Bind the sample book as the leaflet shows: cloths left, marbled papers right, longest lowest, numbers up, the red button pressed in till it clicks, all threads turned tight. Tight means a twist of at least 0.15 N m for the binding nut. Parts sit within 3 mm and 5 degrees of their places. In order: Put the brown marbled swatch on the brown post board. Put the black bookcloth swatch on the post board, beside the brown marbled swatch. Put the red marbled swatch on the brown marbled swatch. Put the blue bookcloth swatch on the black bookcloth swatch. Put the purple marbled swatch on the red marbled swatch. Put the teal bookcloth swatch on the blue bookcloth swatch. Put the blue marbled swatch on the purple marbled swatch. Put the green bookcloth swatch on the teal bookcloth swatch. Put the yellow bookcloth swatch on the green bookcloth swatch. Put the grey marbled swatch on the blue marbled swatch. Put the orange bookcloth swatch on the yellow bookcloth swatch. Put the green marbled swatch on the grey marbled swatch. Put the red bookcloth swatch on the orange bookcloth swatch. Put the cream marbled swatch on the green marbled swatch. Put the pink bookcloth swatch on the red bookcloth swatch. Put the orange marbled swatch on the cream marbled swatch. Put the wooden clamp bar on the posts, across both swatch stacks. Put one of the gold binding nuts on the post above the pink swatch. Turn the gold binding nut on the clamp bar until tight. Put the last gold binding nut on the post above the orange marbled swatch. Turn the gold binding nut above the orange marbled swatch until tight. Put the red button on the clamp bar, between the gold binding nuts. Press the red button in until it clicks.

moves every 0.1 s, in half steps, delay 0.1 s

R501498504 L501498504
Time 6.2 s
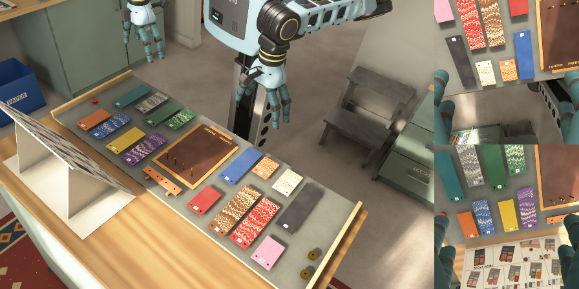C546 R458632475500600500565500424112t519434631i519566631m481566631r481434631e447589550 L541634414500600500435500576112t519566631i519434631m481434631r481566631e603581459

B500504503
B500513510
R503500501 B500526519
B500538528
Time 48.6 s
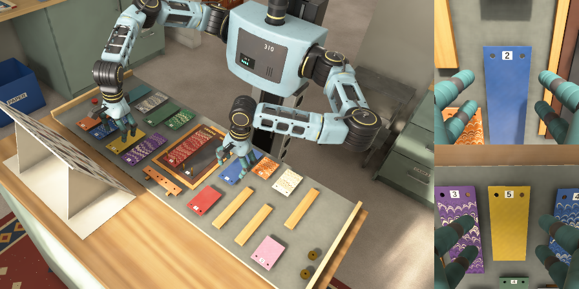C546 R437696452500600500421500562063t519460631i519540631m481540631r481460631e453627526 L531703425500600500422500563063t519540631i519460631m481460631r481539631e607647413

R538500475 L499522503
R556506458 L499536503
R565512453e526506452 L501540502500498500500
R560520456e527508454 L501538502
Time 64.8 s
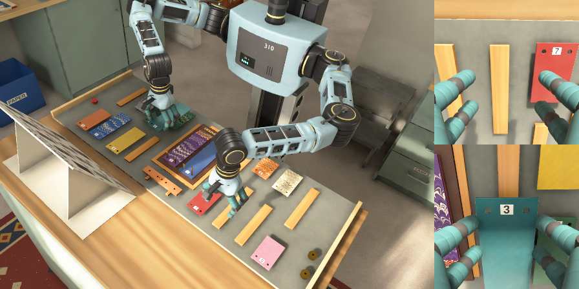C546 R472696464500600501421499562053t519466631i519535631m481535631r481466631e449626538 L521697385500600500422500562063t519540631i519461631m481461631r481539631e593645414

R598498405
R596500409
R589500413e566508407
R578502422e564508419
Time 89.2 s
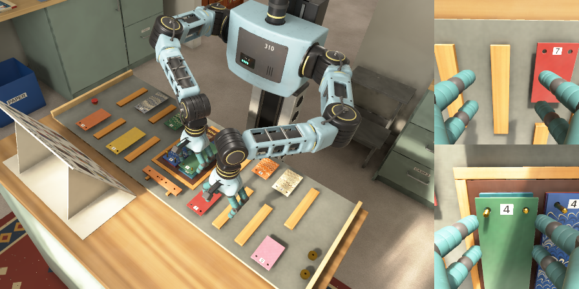C546 R499705430500600500421500562053t519466631i519535631m481535631r481465631e473634500 L521697385500600500422500562063t519540631i519461631m481461631r481539631e593645414

R501506504t500499500i500501500m500501500r500499500
R501498504t500497500i500503500m500503500r500497500
R501492504t500499500i500501500m500501500r500499500
R499472503t500498500i500502500m500502500r500498500
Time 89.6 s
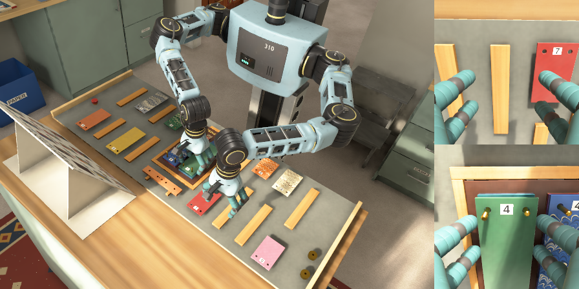C546 R499707430500600500421500562058t519463631i519537631m481537631r481463631e473635500 L521697385500600500422500562063t519540631i519461631m481461631r481539631e593645414

R493454504t500497500i500503500m500503500r500497500
R468440514
R435440526e465470535
R403458538e450478547
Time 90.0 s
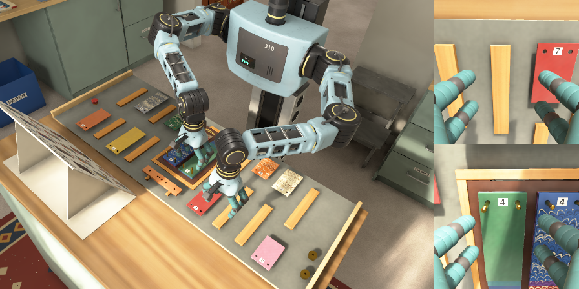C546 R497700431500600500421500562063t519461631i519539631m481539631r481461631e472633502 L521697385500600501422500562063t519540631i519461631m481461631r481539631e593645414

R382478542e444488556
R372494546e444502556
R368500546e447506558
R369502548e454506557
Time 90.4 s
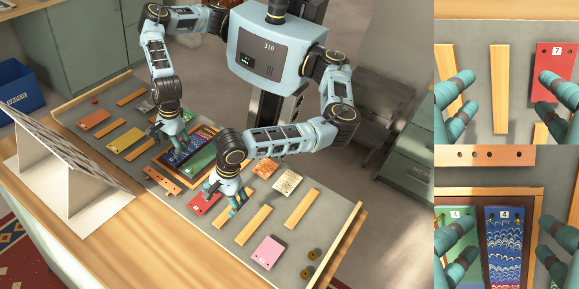C546 R477696437500600500421500562063t519460631i519540631m481540631r481460631e463630511 L521697385500600500422500562063t519540631i519461631m481461631r481539631e593645414

R369502548
R375502546
R381506545
R394512539
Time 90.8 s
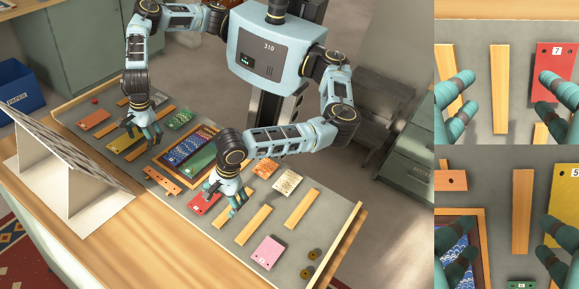C546 R456696445501600500421501562063t519460631i519540631m481540631r481460631e455631521 L521697385500600500422500562063t519540631i519461631m481461631r481539631e593645414

R408520534
R427526527
R443526523
R460522516499502503500
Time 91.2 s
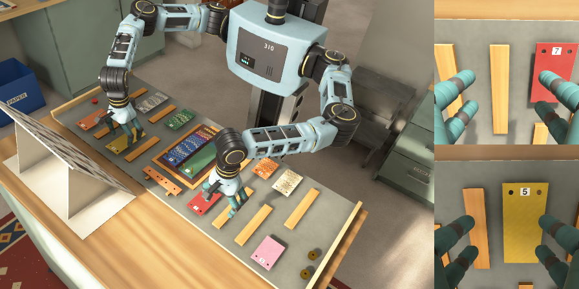C546 R441700451501600500421501562063t519460631i519540631m481540631r481460631e451634526 L521697385500600500422500562063t519540631i519461631m481461631r481539631e593645414

R474516512
R486508507
R495502503500500500500
hold
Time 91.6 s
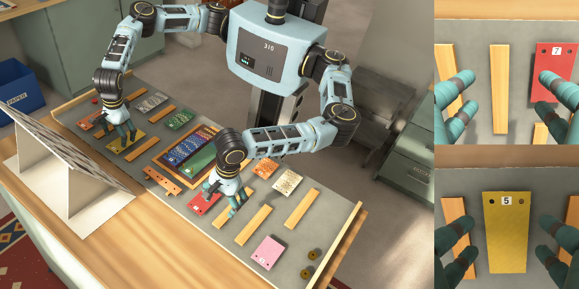C546 R436702452500600500422500562063t519460631i519540631m481540631r481460631e450636527 L521697385500600500422500562063t519540631i519461631m481461631r481539631e593645414

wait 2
R502500503
hold
R502506503
R502514503e503502493
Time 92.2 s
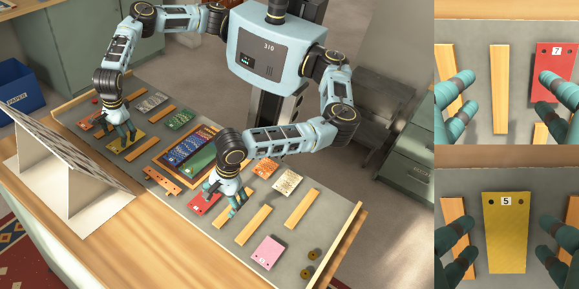C546 R436703452500600500422500562063t519460631i519540631m481540631r481460631e450636527 L521697385500600500422500562063t519540631i519461631m481461631r481539631e593645414

R502528503
R501536502
R501538502500498500500
R502532503
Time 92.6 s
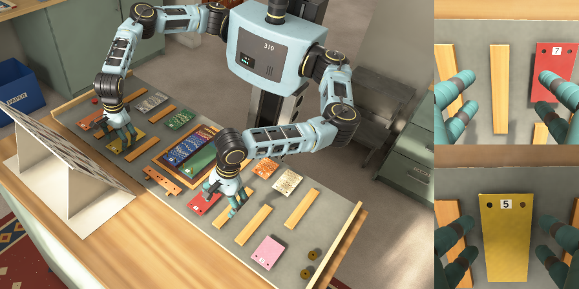C546 R436707452500600500422500562063t519460631i519540631m481540631r481460631e450637527 L521697385500600500422500562063t519540631i519461631m481461631r481539631e593645414

R502522503t500505500i500495500m500495500r500505500
R502512503
Rt500505500i500495500m500495500r500505500
Rt500501500i500498500m500499500r500501500
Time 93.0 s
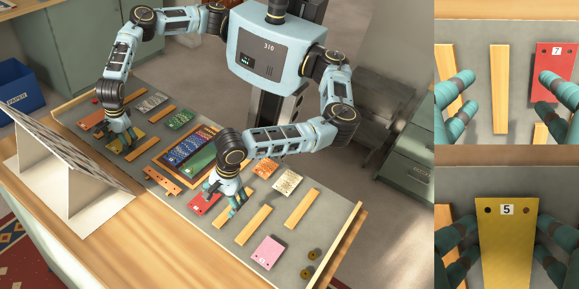C546 R436711452500600500421500562057t519464631i519537631m481537631r481464631e450639526 L521697385500600500422500562063t519540631i519461631m481461631r481539631e593645414

Rt500504500i500493500m500493500r500506500
Rt500507499i500488498m500488498r500511498 L501500502
R500488500t500509499i500485498m500485498r500514498
R500470500
R509442499
R524418496i500487498m500487498
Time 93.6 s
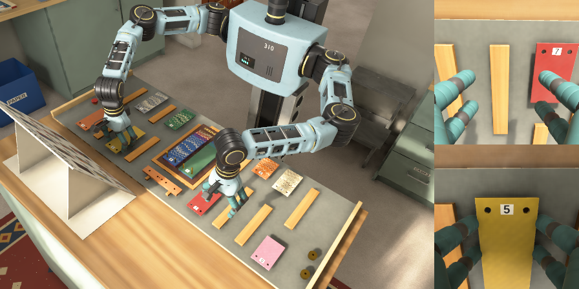C546 R436709452500600500421500562053t519466631i519535631m481535631r481466631e450639526 L521697385500600500422500562063t519540631i519461631m481461631r481539631e593645414

R551420490e510460493
R584444478e517466482
R608472472e521478470
R622490468e525484462
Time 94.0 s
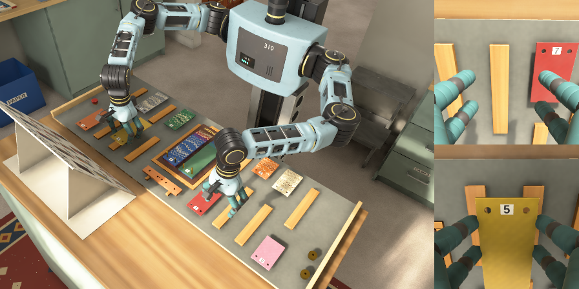C546 R445697450500600500421500562053t519466631i519535631m481535631r481466631e451633526 L521697386500600500422500562063t519540631i519461631m481461631r481539631e593645414

R627496467
R627498467
R627498467
R625498468
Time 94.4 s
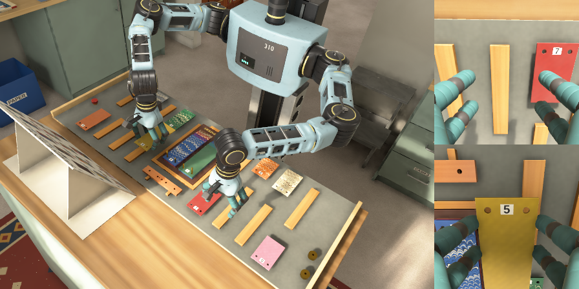C546 R466696443500600500421500562053t519466631i519535631m481535631r481466631e456630520 L521697385500600500422500562063t519540631i519461631m481461631r481539631e593645414

R621500469
R614500470e547496448
R605500474
R593502477
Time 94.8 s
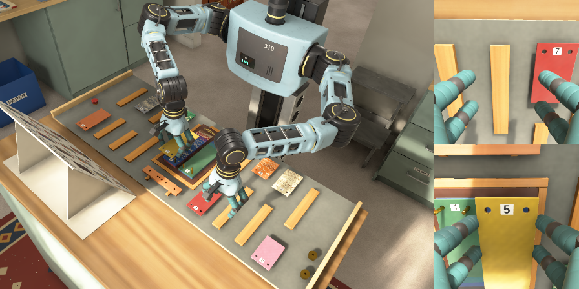C546 R485697437500600501421499562053t519466631i519535631m481535631r481466631e462630511 L521697385500600500422500562063t519540631i519461631m481461631r481539631e593645414

R579506482
R562510485
R546512489
R532512494
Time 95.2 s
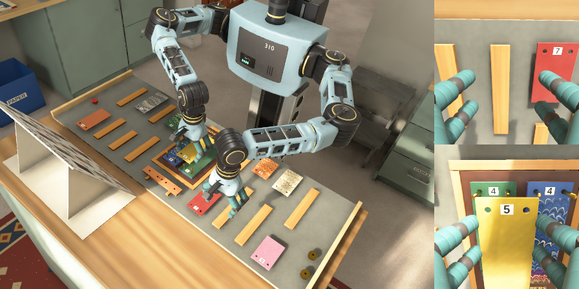C546 R498698434500600501421499562053t519466631i519535631m481535631r481466631e469630504 L521697385500600500422500562063t519540631i519461631m481461631r481539631e593645414

R519510497
hold
hold
hold
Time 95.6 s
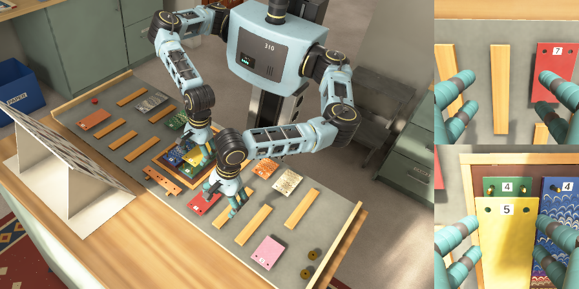C546 R502700433500600500421500562053t519466631i519535631m481535631r481466631e471631502 L521697385500600500422500562063t519540631i519461631m481461631r481539631e593645414

hold
R492498496
R486498490
R484502487
R489504490
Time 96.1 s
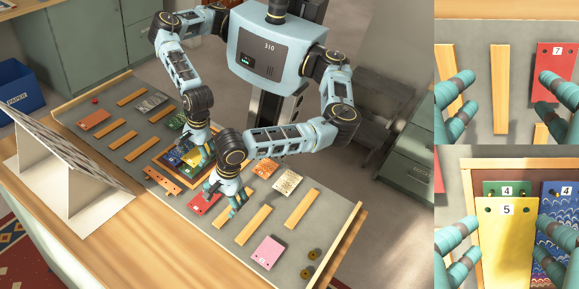C546 R500699431500600500421500562053t519466631i519535631m481535631r481466631e472632502 L521697385500600500422500562063t519540631i519461631m481461631r481539631e593645414

R494508494
R497508499
R499510503
R499512503
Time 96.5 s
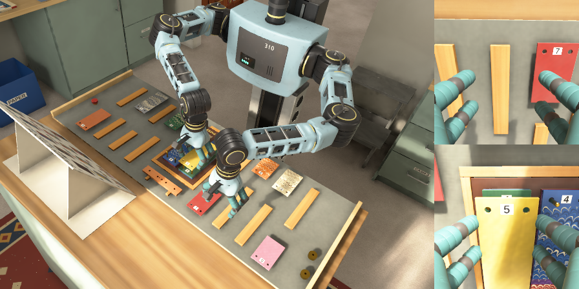C546 R499701430500600500421500561053t519466631i519535631m481535631r481466631e472633501 L521697385500600500422500562063t519540631i519461631m481461631r481539631e593645414

R499510503
hold
hold
hold
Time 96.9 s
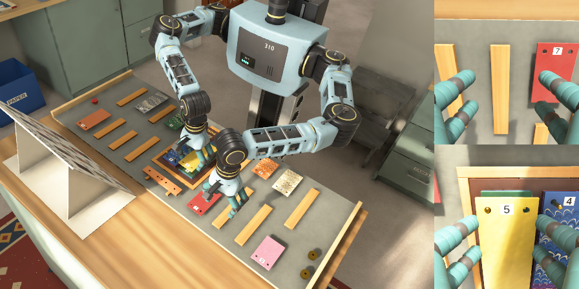C546 R499703430500600500421500562053t519466631i519535631m481535631r481466631e472634501 L521697385500600500422500562063t519540631i519461631m481461631r481539631e593645414

R501500504
R502504503
R502510503
R501516502
R499520503
R499520503t500506499i500490499m500490499r500509499e505504497
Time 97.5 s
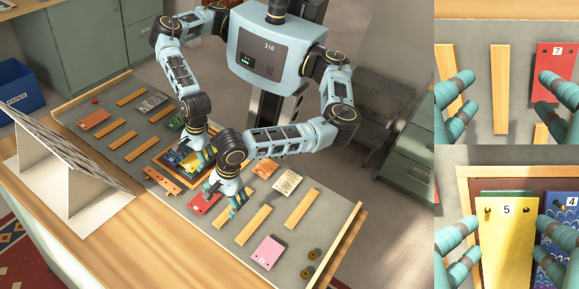C546 R499704430500600500421500562053t519466631i519535631m481535631r481466631e472634500 L521697385500600500422500562063t519540631i519461631m481461631r481539631e593645414

R501514504t500502500i500497500m500497500r500503500e503504498
Rt500499500i500501500m500501500r500499500e503500498
R499498503t500497500i500503500m500503500r500497500
R499492503t500499500i500501500m500501500r500499500
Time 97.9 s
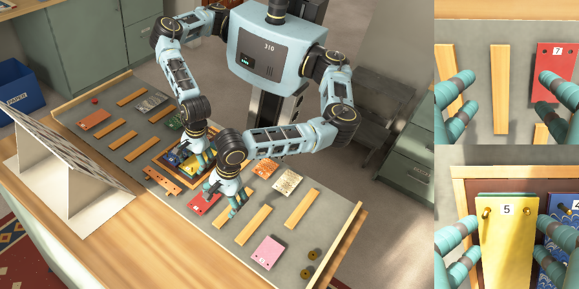C546 R499707430500600500421500562055t519465631i519536631m481536631r481465631e473635500 L521697385500600500422500562063t519540631i519461631m481461631r481539631e593645414

R499474503t500498500i500502500m500502500r500498500
R497454507t500497500i500502500m500503500r500497500
R482440531
R463440560t500498500
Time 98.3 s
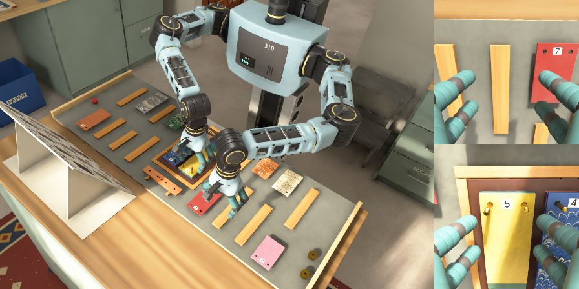C546 R499704430500600500421500562060t519462631i519538631m481538631r481462631e473633501 L521697385500600500422500562063t519540631i519461631m481461631r481539631e593645414

R443458588i500501500
R430478605e422472592
R425492616e424480603
R423498620e430486608
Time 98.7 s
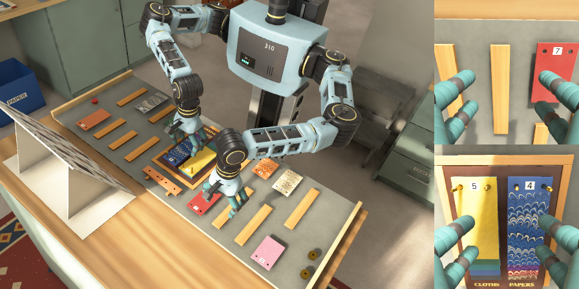C546 R492696442500600499421500562063t519461631i519539631m481540631r481461631e462628512 L521697385500600501422500562063t519540631i519461631m481461631r481539631e593645414

R423502620e436496614
R423502620e444502618
R423502620e453508622
R423502620e462514625
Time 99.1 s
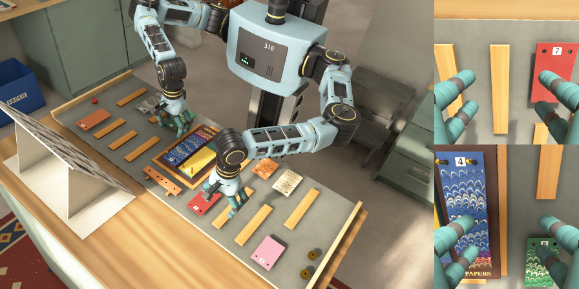C546 R479696461500600499421501562063t519461631i519539631m481540631r481461631e451626532 L521697385500600501422500562063t519540631i519461631m481461631r481539631e593645414

R423502620e472522628
R425502619e483524631
R427504615503502501500
R432506607
